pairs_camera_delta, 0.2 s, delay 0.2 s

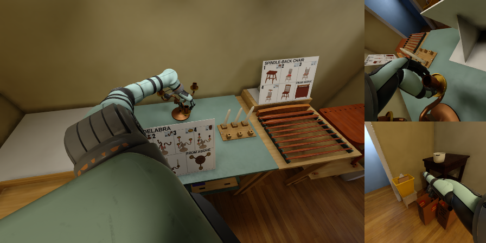R 648 656 35, 57 5 82, 65 58 -49, 0, tips 54 81 67, 19 68 88, 4 70 94. L 25 -83 829, -3 62 78, -99 -14 8, 34, tips 13 -16 105, 20 -63 105, 5 -62 105. Base. Head 54 50. Camera 786, 0 -64 -77

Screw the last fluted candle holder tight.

R: position x=+0 y=+1 z=-1 rotation rx=+0.0 ry=+0.0 rz=+0.1 thumb thumb_x=+0 thumb_y=+0 thumb_z=+0 index index_x=+0 index_y=+0 index_z=+0 middle middle_x=+0 middle_y=+0 middle_z=+0 | L: position x=+0 y=+1 z=-2 rotation rx=+0.5 ry=-29.4 rz=-38.1 grip=-1 thumb thumb_x=+0 thumb_y=+0 thumb_z=+0 index index_x=+0 index_y=+1 index_z=+0 middle middle_x=+0 middle_y=+1 middle_z=+0 | base forward=+0 left=+0 turn_left=+0.0 | head pan=-0.1 tilt=+0.0
